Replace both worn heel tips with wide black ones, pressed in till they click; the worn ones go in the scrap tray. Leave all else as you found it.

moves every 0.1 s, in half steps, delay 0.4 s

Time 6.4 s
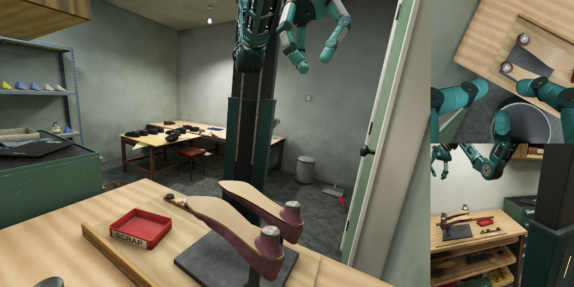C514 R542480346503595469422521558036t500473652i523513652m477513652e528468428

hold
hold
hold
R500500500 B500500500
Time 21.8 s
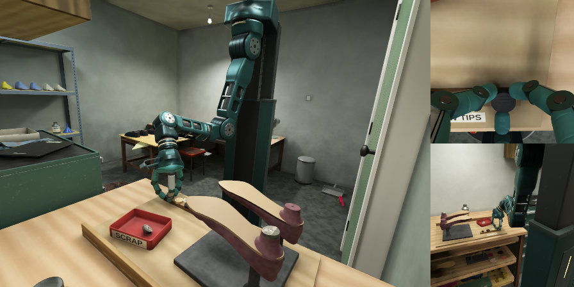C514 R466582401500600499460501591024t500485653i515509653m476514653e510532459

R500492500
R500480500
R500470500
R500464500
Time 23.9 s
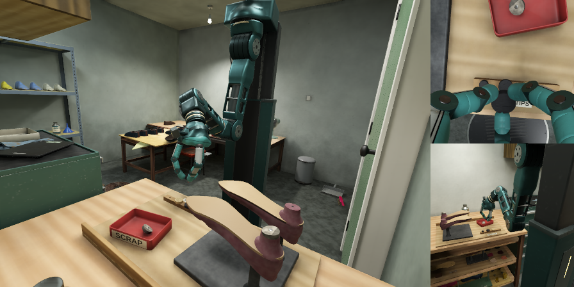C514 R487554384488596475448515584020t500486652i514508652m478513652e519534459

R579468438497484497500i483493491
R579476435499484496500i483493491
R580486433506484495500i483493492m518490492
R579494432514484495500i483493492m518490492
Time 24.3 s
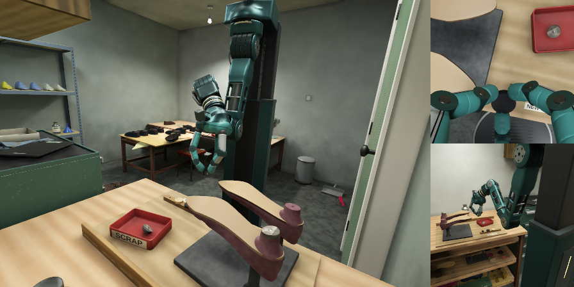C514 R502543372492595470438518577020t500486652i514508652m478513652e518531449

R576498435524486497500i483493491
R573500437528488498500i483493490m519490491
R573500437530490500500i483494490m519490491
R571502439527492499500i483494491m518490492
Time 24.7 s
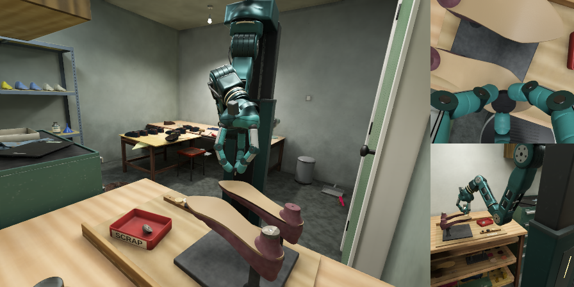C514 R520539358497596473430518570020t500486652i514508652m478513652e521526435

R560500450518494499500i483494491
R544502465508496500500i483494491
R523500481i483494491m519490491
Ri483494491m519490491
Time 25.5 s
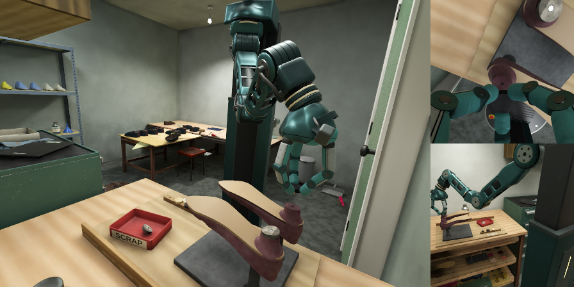C514 R544539339499600500423499564020t500486652i514508652m478513652e530508411

R499532499i483495491m519490491
R500534500i483495491m519490491
R500528500i483495491m519490491
R500522500i483495491m519490491
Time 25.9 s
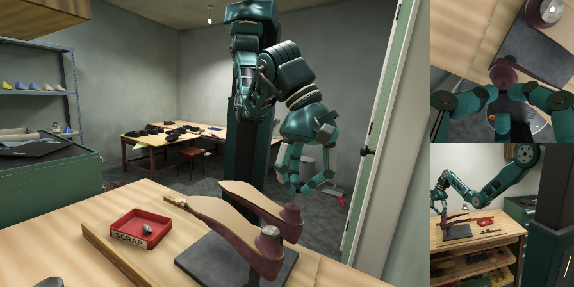C514 R543541339500600500423500564020t500486652i514508652m478513652e529509412

R500518500i483495491m519490491
R499518501t499511495i483495492m519491492
R499522501t499511495i483495492m518491492
Rt499511495i483495492m518491492
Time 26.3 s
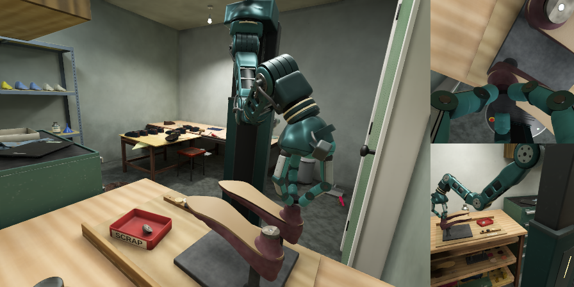C514 R543547339500600500423500564020t500486652i514508652m478513652e529510413

Rt499511495i483495492m518491492
R499516501t499511495i483495492m518491492
Rt499511495i483495492m518491492
R499518501t499513493i480494489m522488489
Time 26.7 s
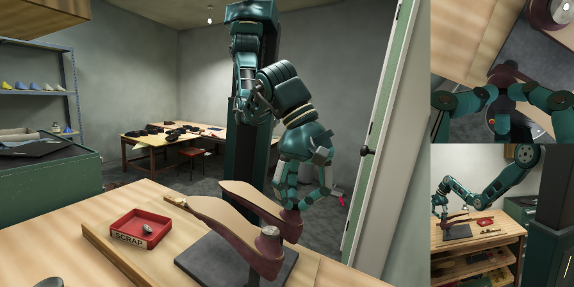C514 R543548339500600499423501564020t500486652i514508651m478513652e529511413

R499524501t499519489i473490483m529485483
R499532501t499520489i473489483m530484483
R499538501t500520489i474485483m528484484
R499544501
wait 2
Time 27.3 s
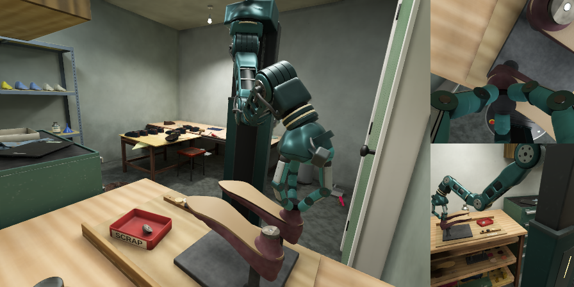C514 R543548339500600499423501564019t500487651i513508651m478513651e529511414

hold
R498522504
R498512504
R498504504
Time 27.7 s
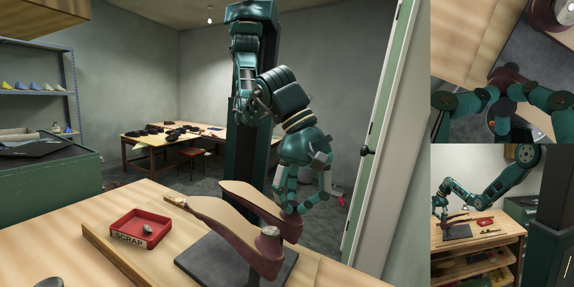C514 R543550339500600498423502564019t500488651i513508651m477513651e529511414

R498496504
R498494504
hold
hold
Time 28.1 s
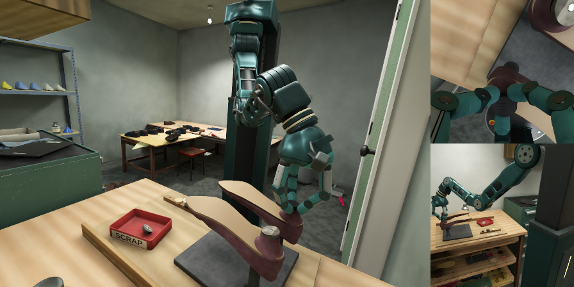C514 R543550339500600499423500564019t500488651i513508651m477513652e529511414

Rt500510495i486492492m516491493
Rt500501500i499500500m501500500
Rt500499500i501500500m499500500
Rt500499500i501501500m499501500
Rt500499499i501501499m499501499
Rt500498499i501501499m498501499
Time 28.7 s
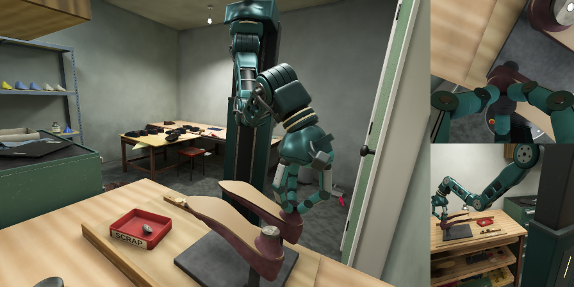C514 R543549339500600499423500564020t500487651i514508652m477513652e529511414

Rt500488500i509505500m493504500
R500500500t500481500i512507501m491505501
Rt500486501m494504501
Rt500495500i505503500m498501500
Rm501499500
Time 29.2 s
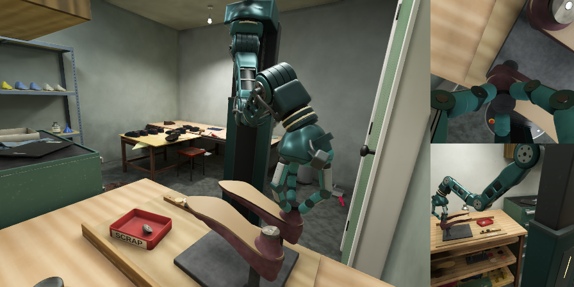C514 R543549339500600500423500564028t500482652i517510652m474515652e529511414

Rt500501500m503498500
R499486499m504498500
R496462496500502500500
R488450487494508500500m502499500
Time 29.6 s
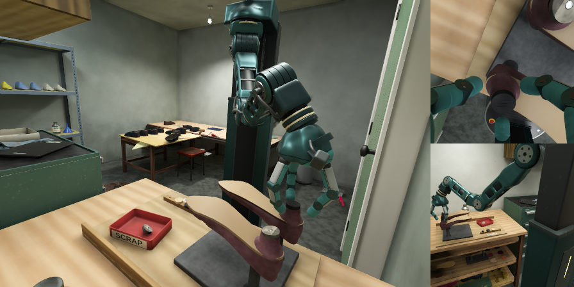C514 R543549339500600500423500564051t500467652i528516652m468518653e529511414

R478456477484518498500
R473470471480526497500t500504500i497498500m504498500
R470484471479530495500t500506499i493496498m507496498
R469496466485532495500t500501500i499499500m502499500
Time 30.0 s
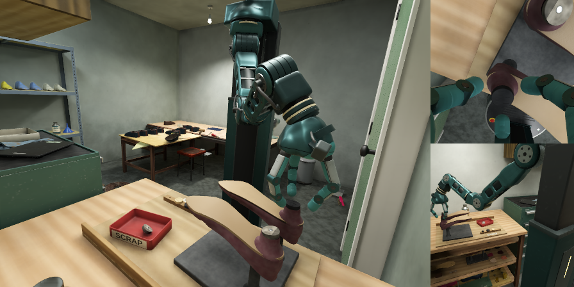C514 R542543338500600498425501566048t500468652i528516652m471516653e529509412

R466504463494534497500t500503499i496498499m505497499
R467506459509534497500t500510497i488493496m512493495
R467506459517532498500t500502500i498499500m503499500
R469504461520528498500t500497502i504502502m495503502
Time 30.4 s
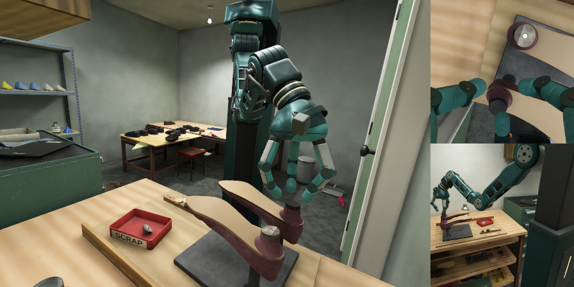C514 R536539331501599485440513579038t500472652i523514651m476514652e527511414

R467506462517522501500t500494502
R476504471511516500500
hold
R499500499
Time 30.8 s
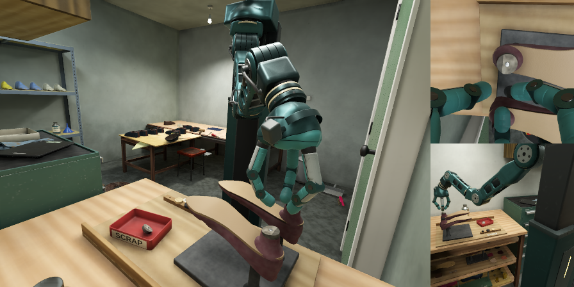C514 R529540323500600495461505592031t500475652i520512651m480512651e525501405

hold
R500500500
R500514500
R499536499
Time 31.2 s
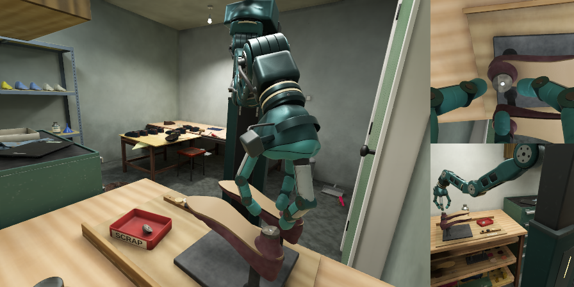C514 R526540319500600500467500595039t500472652i524514652m476514652e524494401

R500546500
R500542500
R500528500
hold
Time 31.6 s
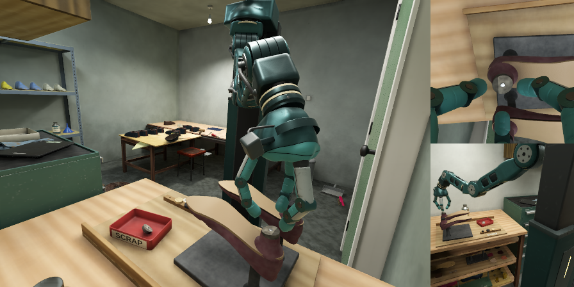C514 R526544319500600500467500594039t500472652i524514652m475514652e524495401

hold
Rt500503500i498499500m502499500
Rt500505500i496498500m504497500
Rt500505500i496497500
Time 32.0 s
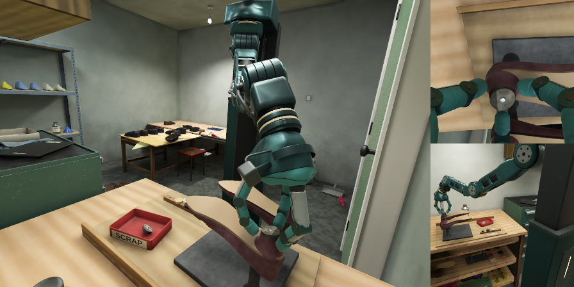C514 R526550319500600500467500594039t500472652i524514652m475514652e524496402

Rt500505500i496497500m504497500
Rt500505500i496497500m504497500
Rt500505500i496497500m504497500
Rt500499500i499500500m505497500
Rt500506497i492495496m507496496
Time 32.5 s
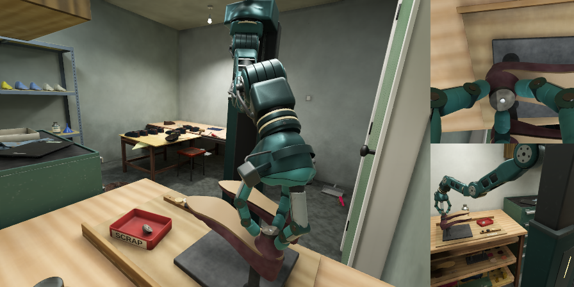C514 R526550319500600500467500594030t500477652i520512653m479512653e524496402

Rt500517491i478487487m521488487
Rt500522488i473484482m525485482
Rt500521489m524486484
R500492500m525486484
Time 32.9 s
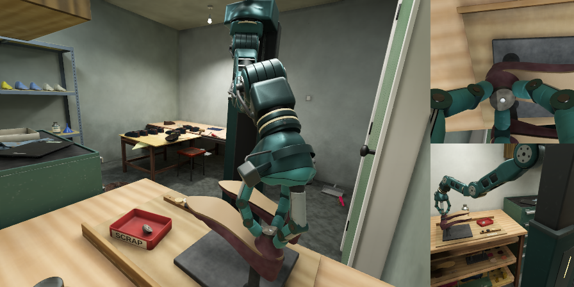C514 R526550319500600500467500594024t500479652i518510653m483510653e524496402

R500482500t500521489i473484481m525485483
R500470500t500523488i471483480m527484482
R500456500t500525486i468481476m530483478
R500442500t500527484i466480473m532481475
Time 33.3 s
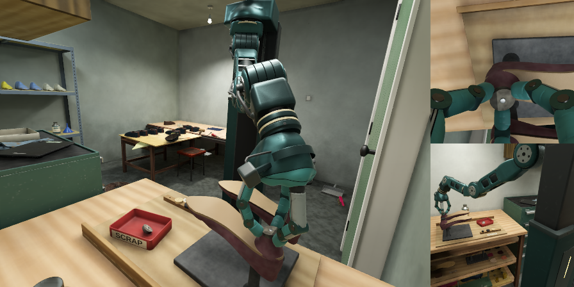C514 R526550319500600500467500594021t500481651i517510652m484509652e524496402

R500452506i466480473
R500474500i466480473
R500492497
hold
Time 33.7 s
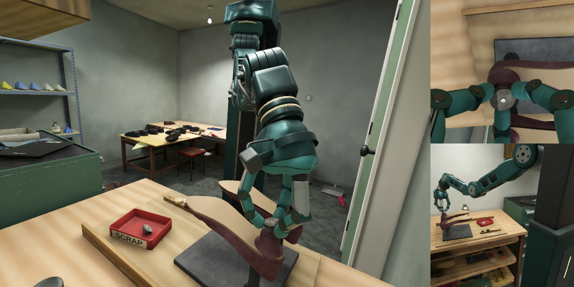C514 R526542319500600499467501594021t500482651i517510652m484509651e524495401

hold
hold
hold
R478498512499498501500
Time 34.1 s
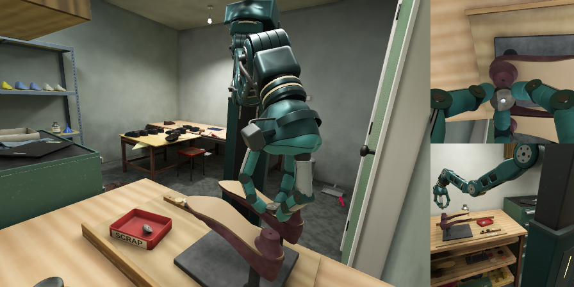C514 R526539318500600500467500594021t500482651i517510652m484509651e524494400

R455496525493498501500
R435492539483496502500
R426490547473494503500
R426492550469494507500
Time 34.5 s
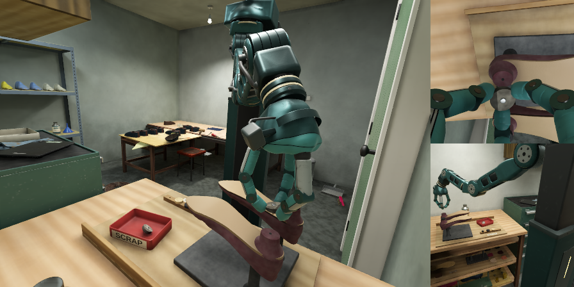C514 R525538320500600499467501594021t500482651i517510652m484509651e523495401

R428494549469494510500
R425500548474494513500
R418506550480492513500
R413518551490490512500
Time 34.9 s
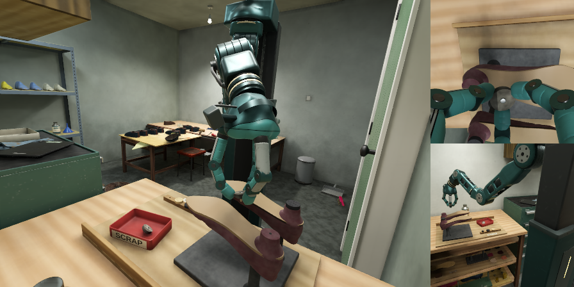C514 R510537328497598481463516591021t500482651i517510652m484509651e517510414

R412530549500490511500
R418542547505492511500
R424552544507492510500i466479472
R429560541511490506500
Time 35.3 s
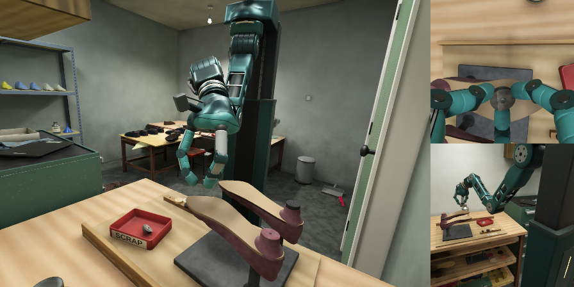C514 R493538338490594466456526586021t500482651i517510652m484509651e511520427

R431566540516490502500
R431568537524492497500i466479472
R431570534529492492500i466479472
R434568535526492490500i466479472
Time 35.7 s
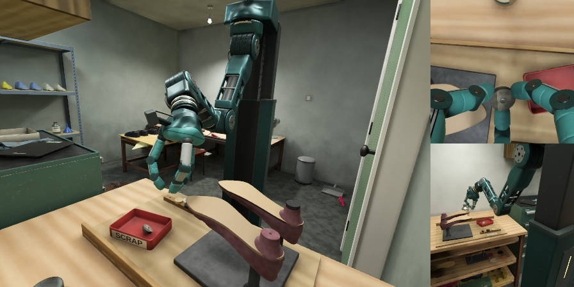C514 R476548348486594470448519583021t500482651i517510652m484509651e506522433

R438566536522494491500i466479472
R449552531514496495500i466479472
R464538523506498497500i466479472m532482475
R481520512i466479472
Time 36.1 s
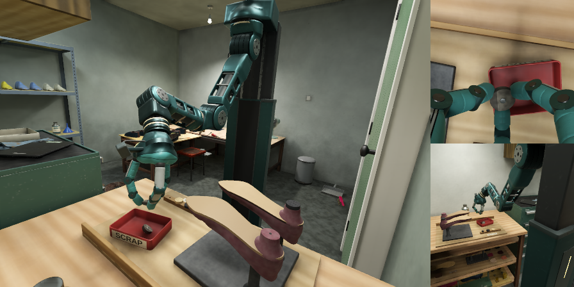C514 R460565357493599488443506582021t500482651i517510652m484509651e496516431

R493506504500500500500i466479473m532482476
Ri466479473m532482476
Ri466479473m532482476
R501504499i466479472
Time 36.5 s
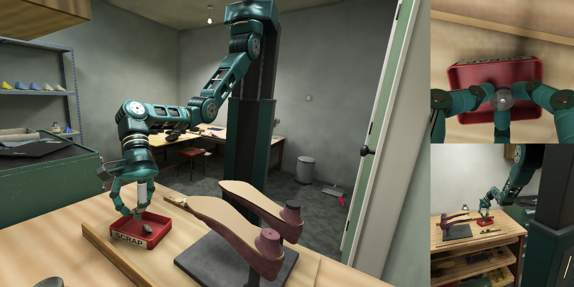C514 R453572361495600492442504582021t500482651i517510652m484509651e490512429

R501524499i466479472
R500544500i466479473m532482476
R500548500i466479473m532482476
R500540500t500521489i473483481m526486483
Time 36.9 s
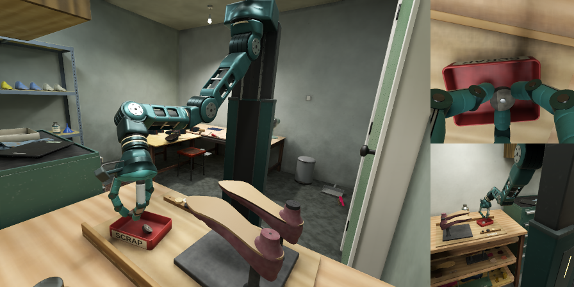C514 R453572361495600492442504582021t500482651i517510652m484509651e489512429

R500524500t500507497i490494495m509495496
Rt500499500i501500500m499500500
Rt500499500
Rt500499500i501501500m499501500
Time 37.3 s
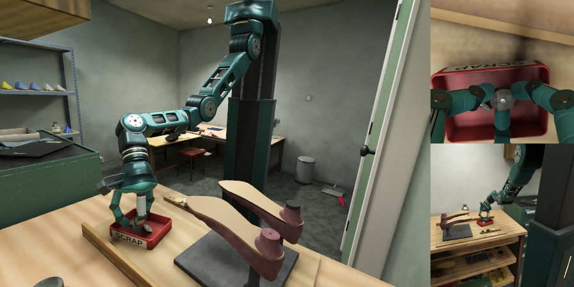C514 R454582361495600492442503582021t500481651i517510652m484509651e489510428

Rt500499500
Rt500499499i501500499m499500499
Rt500499499
hold
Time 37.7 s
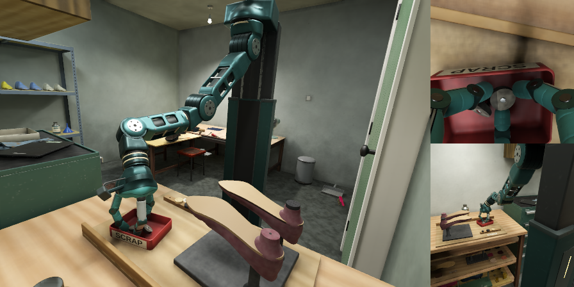C514 R454582361495600492442504582026t500479652i519511653m482511652e488510428

hold
Rt500499501i501500501m499501501
Rm498501501
Rt500499501
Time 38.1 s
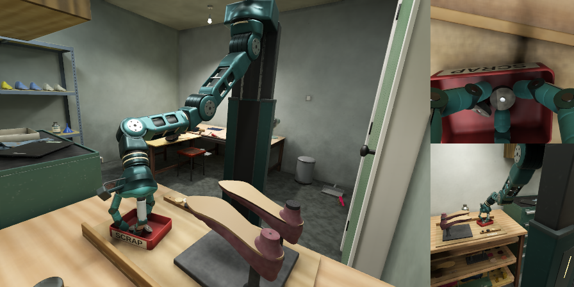C514 R454582361495600492442504582028t500478651i520511652m481511651e488510428

Rt500499501
Rt500499500
hold
hold
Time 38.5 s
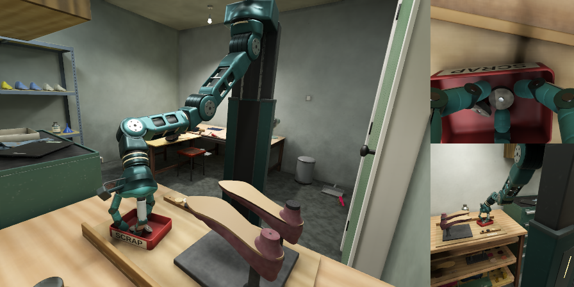C514 R454582361495600492442504582030t500477652i521512653m480512652e488510428

hold
R500476500t500495500i505503500m495503500
R501454501t500492500i507504500m493504500
R516450515497502503500
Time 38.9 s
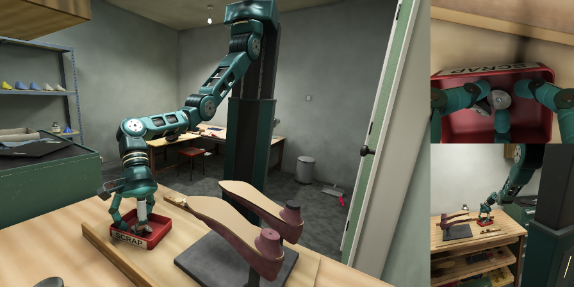C514 R454582361495600492442504582031t500476652i521512653m480512652e488510428

R533458529491504505500t500497500
R545474543484506509500
R551490548477510513500
R559500557477512511500
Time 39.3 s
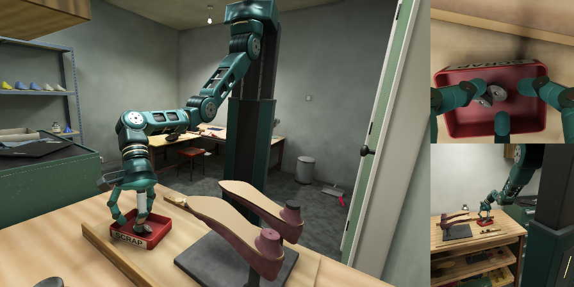C514 R456574362494599490443504582045t500468652i527515653m473515652e491514431

R564502560483514505500
R559504557499514496500
R549504547516512485500
R541502538526510481500
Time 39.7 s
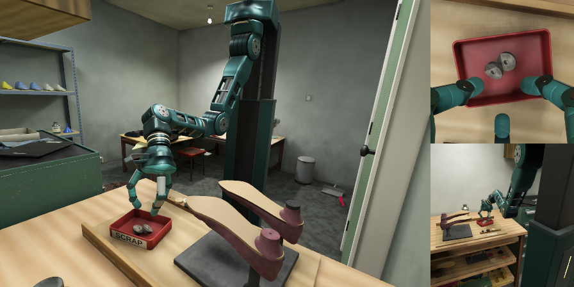C514 R465571371486596478447512584047t500468652i528516653m473516652e506529448

R537504534529508481500
R537502531526506484500
R536502532519504488500
R525500523510504493500
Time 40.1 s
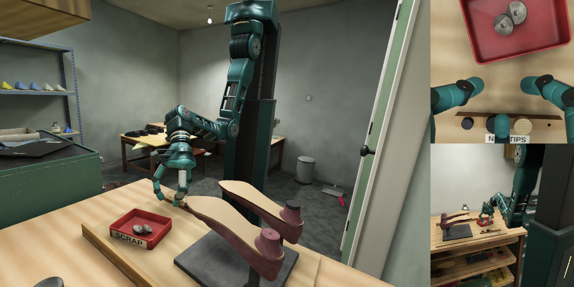C514 R476572382491599486456509589047t500468652i528516653m473516652e514532456

hold
hold
R499502499
hold
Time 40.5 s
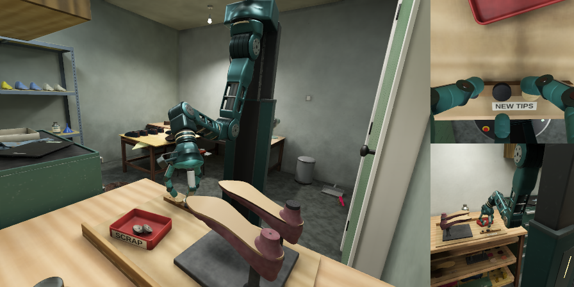C514 R483572389500600500460500592047t500468652i528516653m473516652e515533455

hold
R501512501
R501526501
R501534501
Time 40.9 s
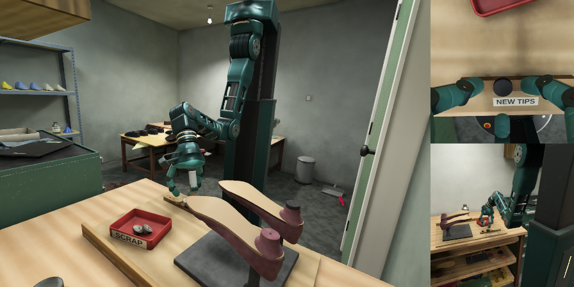C514 R483572389500600500460500592047t500468652i528516653m473516652e515533455

R501532501
R501528501
R501524501
R500514500
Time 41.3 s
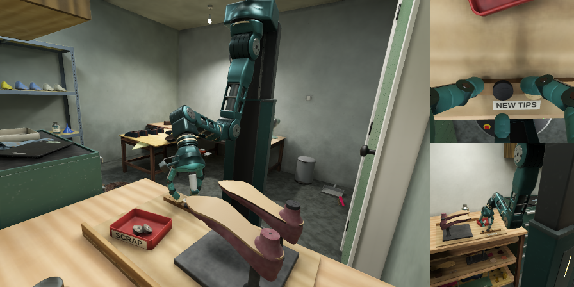C514 R483578389500600500460500592047t500468652i528516653m473516652e515533456

hold
hold
R500500500t500501500i498499500m501500500
Rt500504500i495497500m504498500
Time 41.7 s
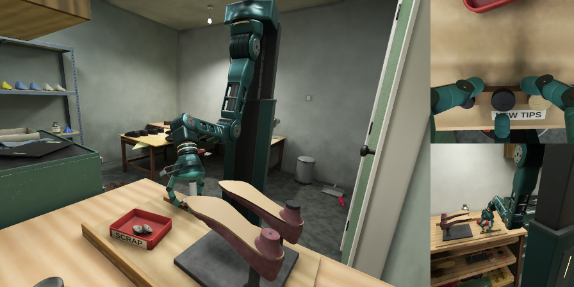C514 R483582389500600500460500592047t500468652i528516653m473516652e516533457

Rt500504500
Rt500504500i495497500m504498500
Rt500504500i495497500m504498500
Rt500504500i495497500m504498500
Rt500504500i495497500m499500500
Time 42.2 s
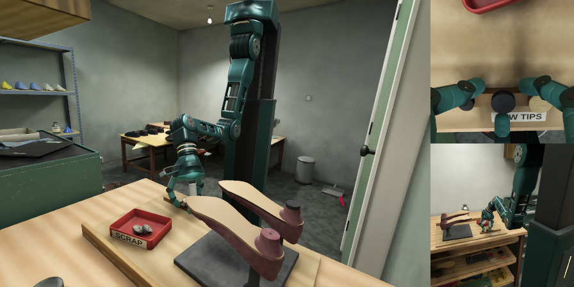C514 R483582389500600500460500592039t500472652i523513653m476514652e516533457

Rt500504500i495497500
Rt500504500i495497500
Rt500504500i495497500
Rt500504500i495497499
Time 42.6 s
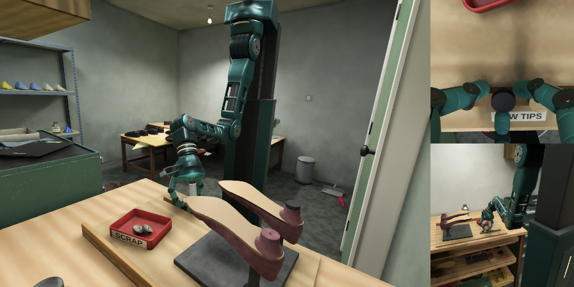C514 R483582389500600500460500592030t500477652i518510653m476514653e516533457

Rt500504500i500500499
Rt500504500i500500499
Rt500504500
Rt500501499i497498498m502499499
